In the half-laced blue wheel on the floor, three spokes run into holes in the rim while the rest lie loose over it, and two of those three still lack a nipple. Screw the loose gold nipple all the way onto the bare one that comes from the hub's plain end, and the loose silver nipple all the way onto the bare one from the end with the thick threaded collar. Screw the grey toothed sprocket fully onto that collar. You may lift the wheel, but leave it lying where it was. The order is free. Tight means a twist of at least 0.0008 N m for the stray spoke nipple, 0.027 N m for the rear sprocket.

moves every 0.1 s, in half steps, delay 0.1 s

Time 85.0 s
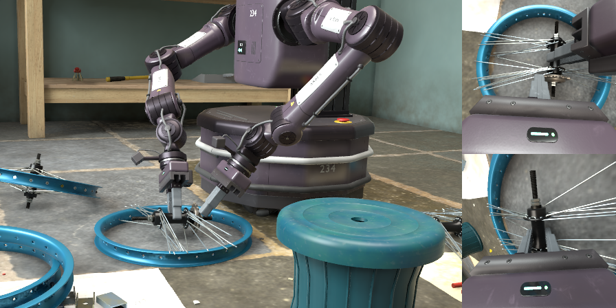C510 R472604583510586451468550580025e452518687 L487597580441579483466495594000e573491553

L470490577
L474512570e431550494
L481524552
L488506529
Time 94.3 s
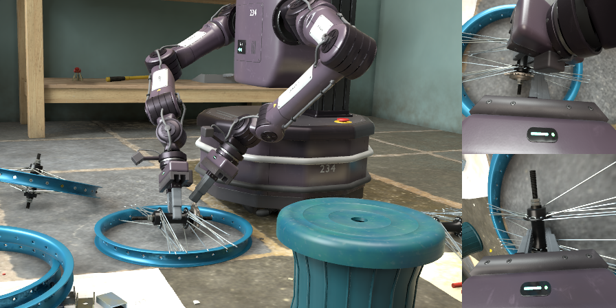C510 R472604583511586451468550580025e452517687 L481594598441579483466495594000e561500552

L531486418
L530510415
L523526436
L514534462
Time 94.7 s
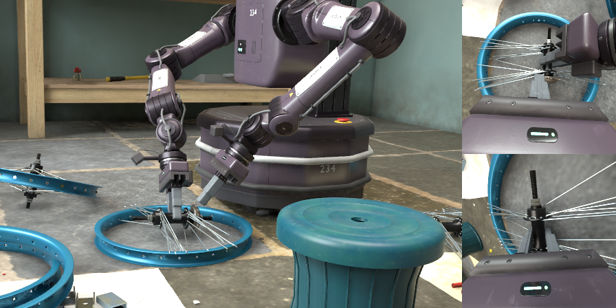C510 R472604583510586451468550580025e452517687 L487593580441579483466495594000e575489553

L503528490
L495516509
L492492525
L487472539
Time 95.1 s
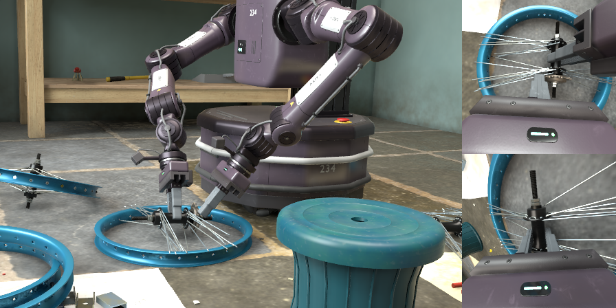C510 R472604583511586451468550580025e452517687 L487598579441579483466495594000e573491553

L478474563
L470490577
L474512570e434548494
L480524551
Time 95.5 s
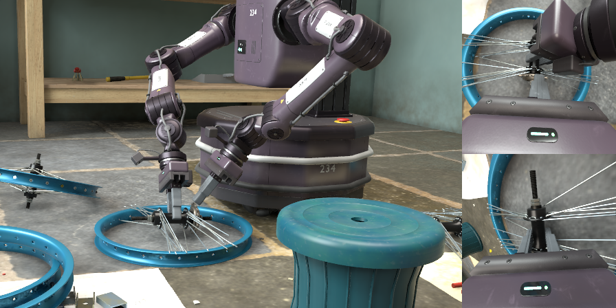C510 R472604583510586451468550580025e452517687 L482594593441579483466495594000e567496552

L488506529
L499478510
L512460474
L524462439
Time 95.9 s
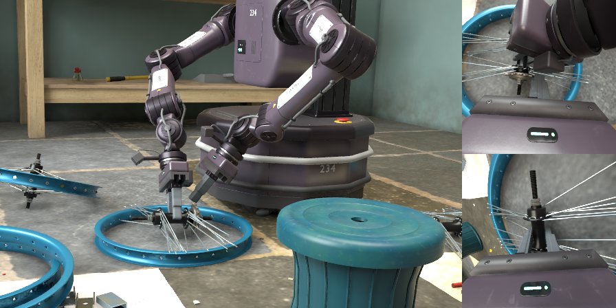C510 R472604583511586451468550580025e452517687 L481594598441579483466495594000e560500552

L531486418
L531508418
L520510449
L507502482
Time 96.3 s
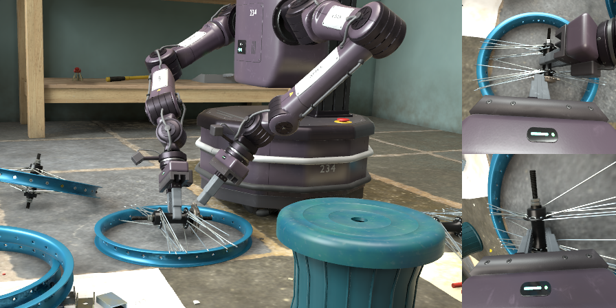C510 R472604583510586451468550580025e452518687 L487592581441579483466495594000e575489553

hold
hold
L502516489
L505532478
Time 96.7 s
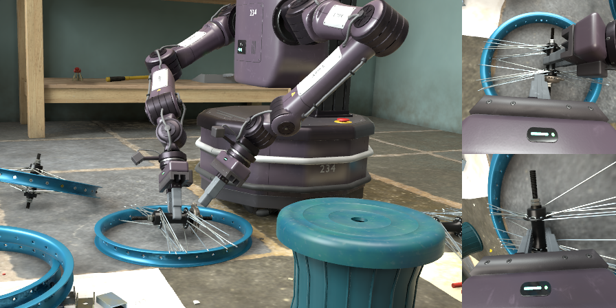C510 R472603583510586451468550580025e452518687 L487592580441579483466495594000e576488554

L503528490
L497514510
L492492525
L487474539
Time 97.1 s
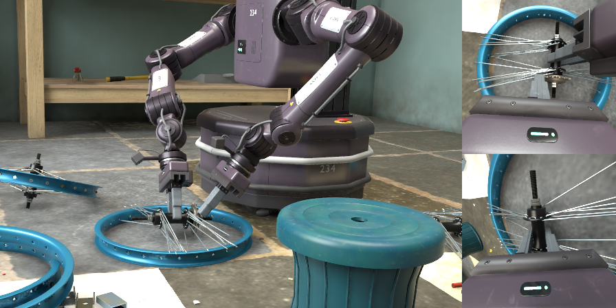C510 R472604583510586451468550580025e452518687 L487598579441579483466495594000e573491553

L478474563
L470490577
L473512569e434548494
L480524551
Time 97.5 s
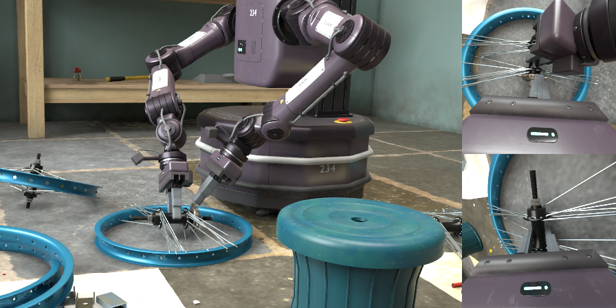C510 R472604583510586451468550580025e452518687 L482595593441579483466495594000e567496552

L488506529
L499478510
L512460474
L524462439
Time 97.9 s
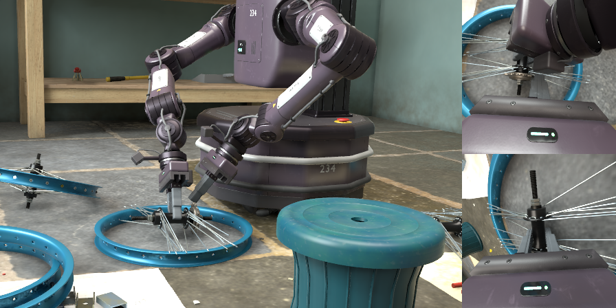C510 R472604583511586451468550580025e452518687 L481594598441579483466495594000e560500552

L531486418
L532510417
L523526436
L511534462
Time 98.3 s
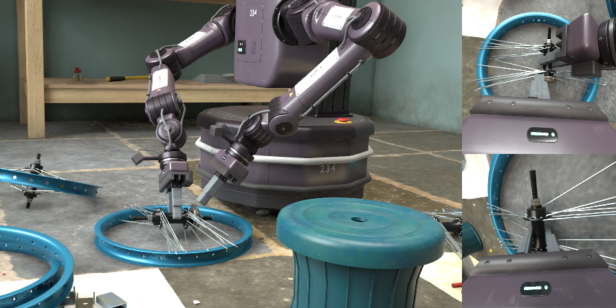C510 R472603583510586451468550580025e452518687 L487593580441579483466495594000e575489553

L502528489
L497516510
L492492525
L487472539
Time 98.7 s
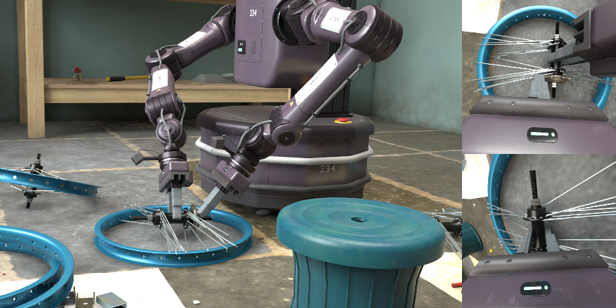C510 R472604583510586451468550580025e452518687 L487598579441579483466495594000e573491553

L478474563
L470492577
L474514570e431548494
L480524551
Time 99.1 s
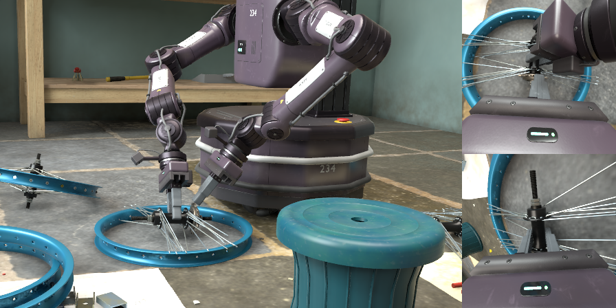C510 R472604583510586451468550580025e452518687 L482595593441579483466495594000e567496552

L489504528
L499476510
L511462472
L522464440
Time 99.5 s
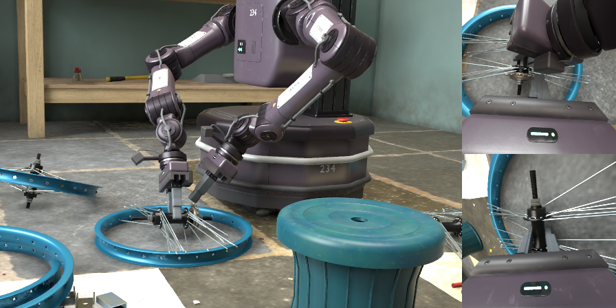C510 R472604583511586451468550580025e452517687 L480594598441579483466495594000e560500552

L531484421
L532508417
L522526434
L513534461
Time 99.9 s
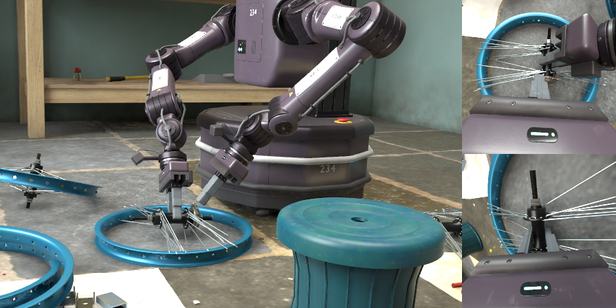C510 R472603583510586451468550580025e452517687 L487593580441579483466495594000e575489553

L502528489
L497516510
L492492525
L487472539
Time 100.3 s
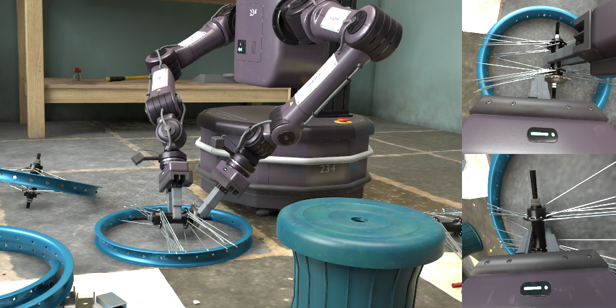C510 R472604583511586451468550580025e452517687 L487598579441579483466495594000e573491553

L478474563
L472492579
L473514572
L478524550e439544498
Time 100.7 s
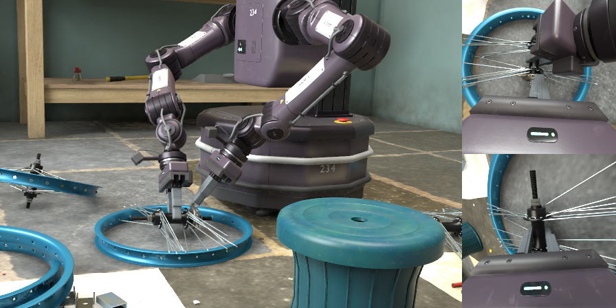C510 R472604583510586451468550580025e452517687 L482595593441579483466495594000e567496552

L489504528
L498476509
L512462474
L524462439
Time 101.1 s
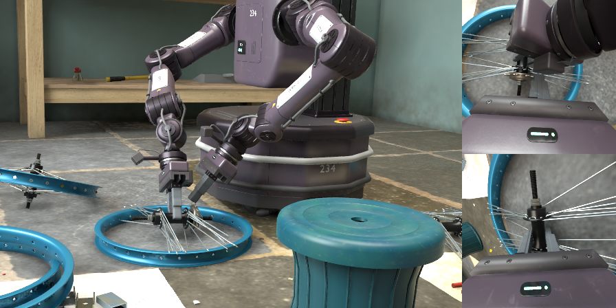C510 R472603583511586451468550580025e452518687 L480594598441579483466495594000e560500552

L532484420
L532510417
L522528434
L511534462
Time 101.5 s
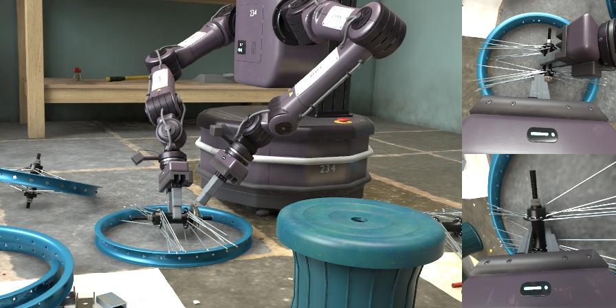C510 R472603583510586451468550580025e452518687 L487593580441579483466495594000e575489553

L503528490
L497516510
L490492523
L487472539
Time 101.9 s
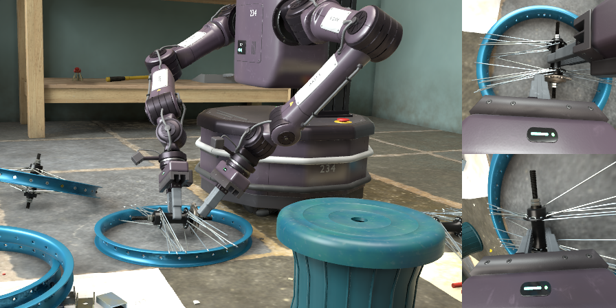C510 R472604583511586451468550580025e452518687 L487598579441579483466495594000e573491553

L478474563
L469490579
L473514572e431550494
L480526551
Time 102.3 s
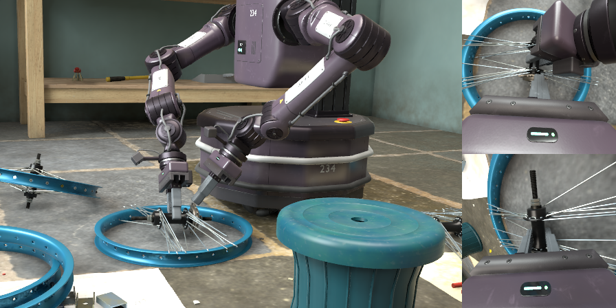C510 R472604583510586451468550580025e452518687 L482594593441579483466494594000e567496552

L489506528
L499476510
L512460474
L525462440
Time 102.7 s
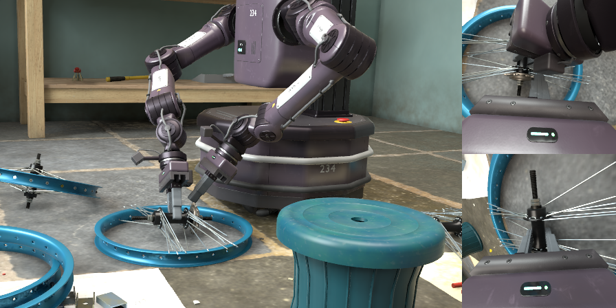C510 R472604583511586451468550580025e452518687 L480594597441579483466495594000e560500552

L529484420
L529510417
L523528436
L513532461
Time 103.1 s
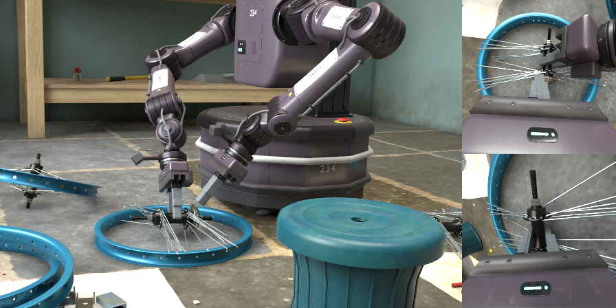C510 R472603583510586451468550580025e452518687 L486593580441579483466495594000e575489553

L506522481
hold
hold
hold
L496504507
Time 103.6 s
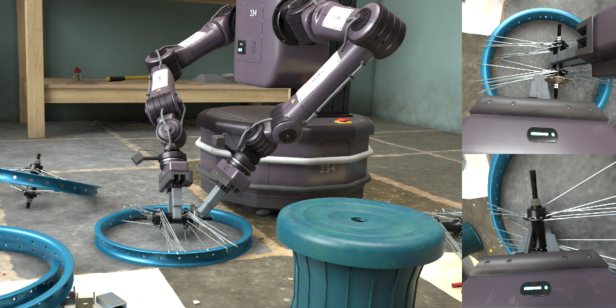C510 R472604583510586451468550580025e452518687 L487597577441579483466495594000e575490553

L494508516
L492492525
L487472539
L478476563
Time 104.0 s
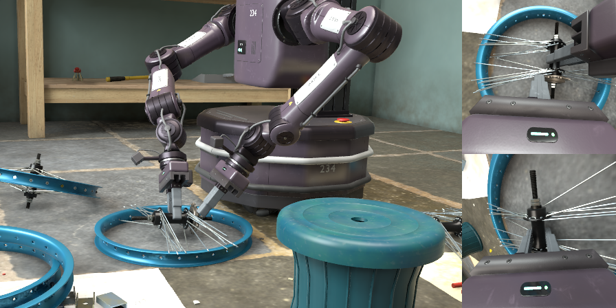C510 R472604583510586451468550580025e452518687 L486597580441579483466495594000e573491553

L470492577
L474512570e430550495
L480524551
L489506528
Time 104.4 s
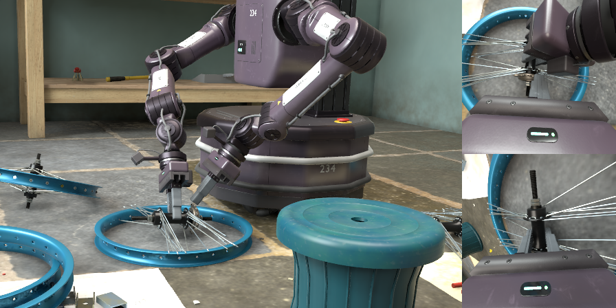C510 R472604583510586451468550580025e452518687 L481595595441579483466495594000e563498552

L498476509
L511460472
L525464440
L532486420
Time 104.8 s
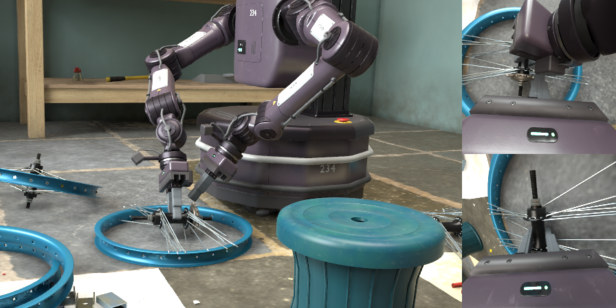C510 R472604583511586451468550580025e452518687 L481593596441579483466495594000e563498552

L529510417
L521526436
L513532461
L505528488
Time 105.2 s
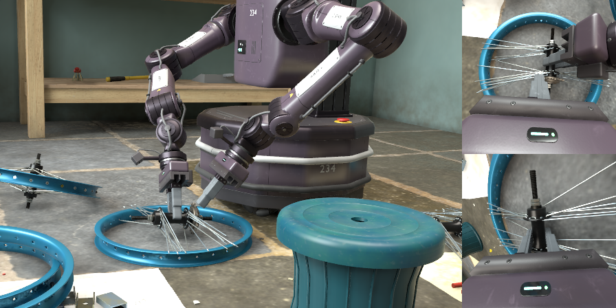C510 R472603583510586451468550580025e452518687 L486594579441579483466495594000e575489554

L497516510
L491492526
L487472539
L478476563
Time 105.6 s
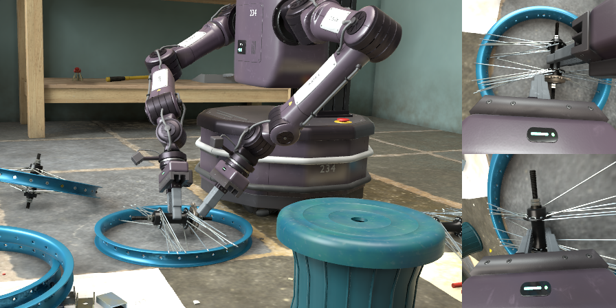C510 R472604583510586451468550581025e452518687 L486597580441579483466495594000e573491553

L470492577
L473512572e431548494
L480524551
L489504528
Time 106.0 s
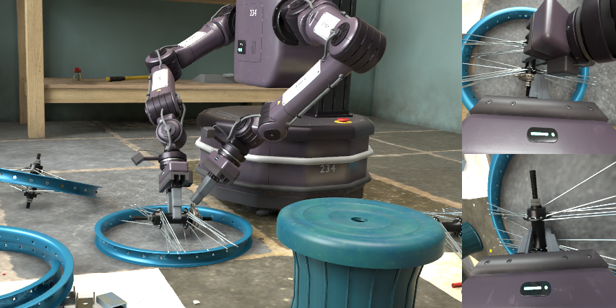C510 R472604583510586451468550580025e452518687 L481595595441579483466495594000e563498552

L499476510
L511462472
L524464439
L532484420
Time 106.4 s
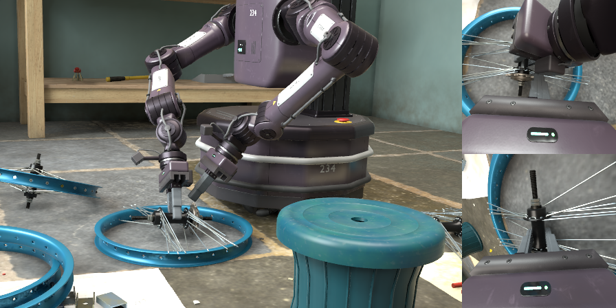C510 R472604583511586451468550580025e452518687 L481593596441579483466495594000e563498552

L532510417
L521528436
L511534462
L503528490
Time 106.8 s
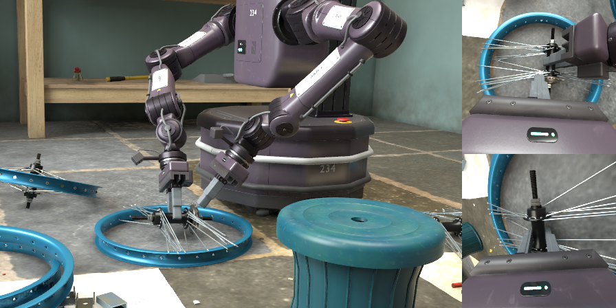C510 R472603583510586451468550580025e452518687 L486594579441579483466495594000e575489554

L498516509
L492492525
L486472541
L477474564
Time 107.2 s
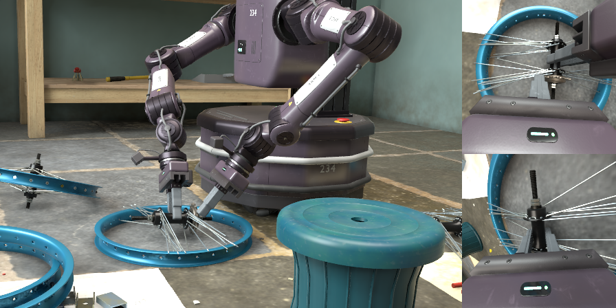C510 R472604583510586451468550581025e452518687 L486597580441579483466495594000e573491553

L470490577
L474512570e434546494
L480524551
L488506529
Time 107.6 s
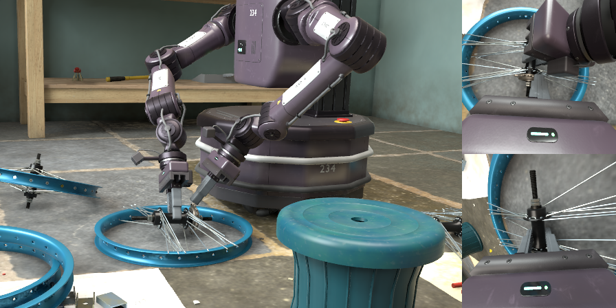C510 R472604583510586451468550580025e452518687 L481595594441579483466494594000e563498552

L498478509
L512462474
L524462441
L531484421
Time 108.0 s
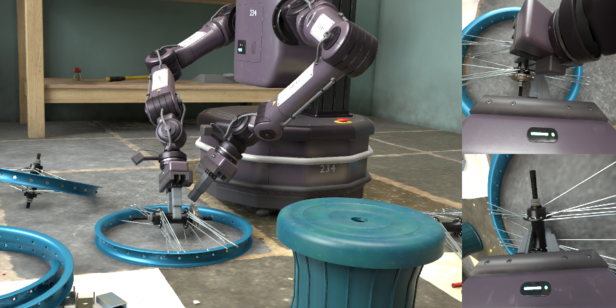C510 R472604583511586451468550580025e452518687 L481593596441579483466495594000e563498552

L530510415
L522526434
L513534461
L503528490
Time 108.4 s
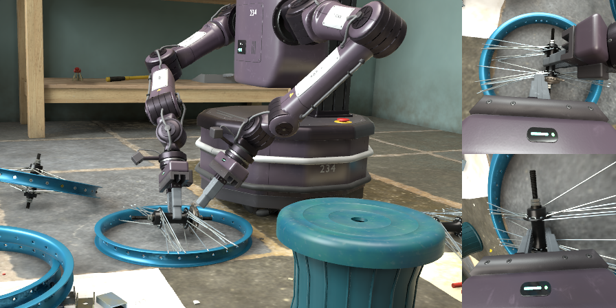C510 R472603583510586451468550580025e452518687 L486594579441579483466495594000e575489554

L497516510
L492492525
L487472539
L478474563
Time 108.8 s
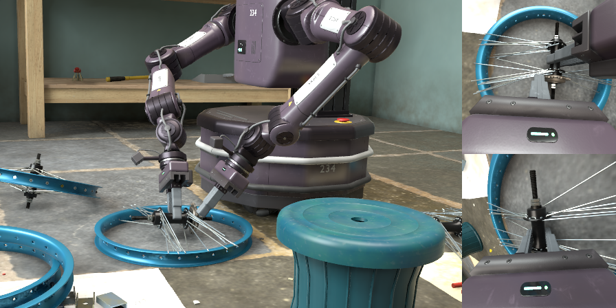C510 R472604583510586451468550580025e452518687 L486597580441579483466495594000e573491553

L469490579
L471512570e431548494
L480524551
L489506528
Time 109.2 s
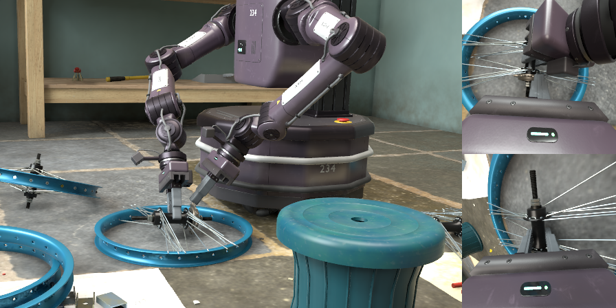C510 R472604583510586450468550580025e452518687 L481595595441579483466495594000e563498552

L499478510
L512462474
L524462439
L531484418
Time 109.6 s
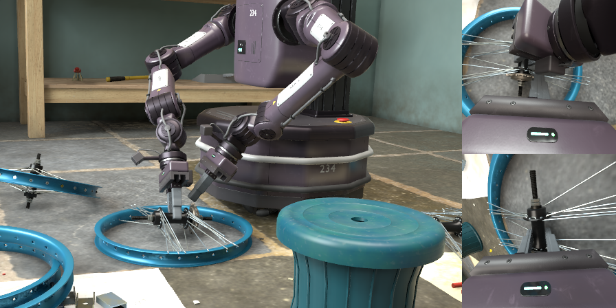C510 R472604583511586451468550580025e452518687 L480593596441579483466495594000e563498552

L531506418
L520510449
hold
hold
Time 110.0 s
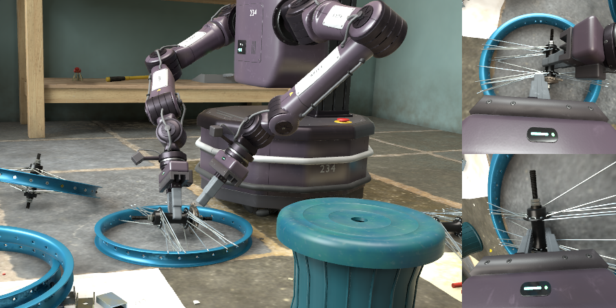C510 R472604583510586451468550580025e452518687 L486592580441579483466494594000e576489554

hold
L500498500
L500502497
L502516486
L504528480
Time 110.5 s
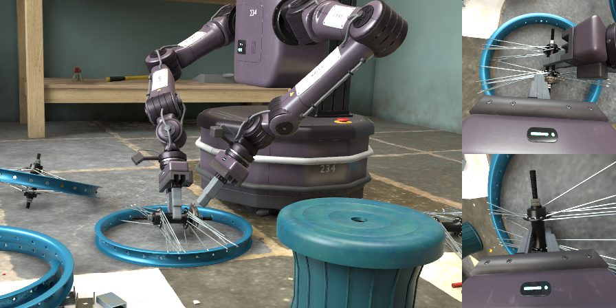C510 R472604583511586451468550580025e452518687 L486592580441579483466495594000e575489554

L502528491
L497516510
L492492525
L487472539
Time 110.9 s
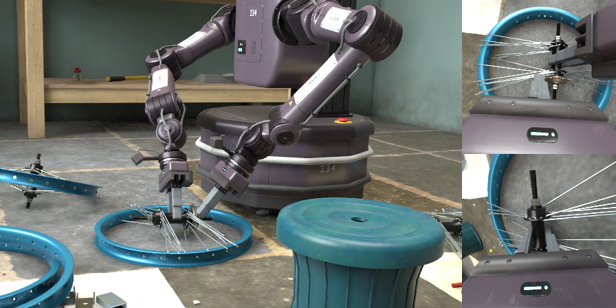C510 R472604583511586451468550580025e452518687 L486598578441579483466495594000e573491553

L477474564
L469490579
L471512570e433550495
L480526551e438544499
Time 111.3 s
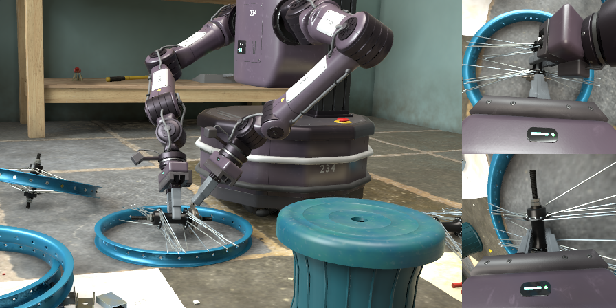C510 R471604583510586451468550580025e452518687 L482594591441579483466495594000e567496552

L489506528
L499476510
L512462474
L525464440
